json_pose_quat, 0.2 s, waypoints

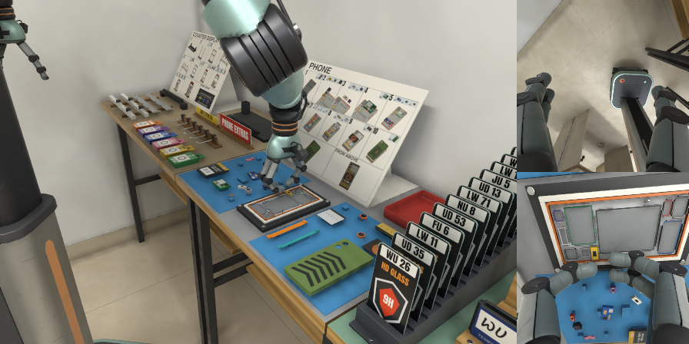R 279 -444 811, -2 -1 -100, -64 77 1, 12, tips 0 -15 129, 12 14 131, -12 14 130. L 469 332 1028, 0 0 -100, 0 -100 0, 126, tips 0 75 145, 12 -74 147, -12 -74 147. Base. Camera -541 -486 1283, 88 11 -46, 12 -99 0
{"right": {"position": [0.279, -0.444, 0.811], "rotation": [0.011, 0.339, -0.941, 0.000], "gripper": 0.012, "thumb": [0.000, -0.015, 0.129], "index": [0.012, 0.014, 0.131], "middle": [-0.012, 0.014, 0.130]}, "left": {"position": [0.469, 0.332, 1.028], "rotation": [0.000, 1.000, 0.000, -0.001], "gripper": 0.126, "thumb": [0.000, 0.075, 0.145], "index": [0.012, -0.074, 0.147], "middle": [-0.012, -0.074, 0.147]}, "base": [0.000, 0.000, 0.000]}

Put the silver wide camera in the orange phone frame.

{"right": {"position": [0.284, -0.399, 0.815], "rotation": [0.006, 0.308, -0.951, 0.000], "gripper": 0.013, "thumb": [0.000, -0.016, 0.129], "middle": [-0.012, 0.014, 0.131]}, "left": {"rotation": [0.001, 1.000, 0.000, -0.001]}}
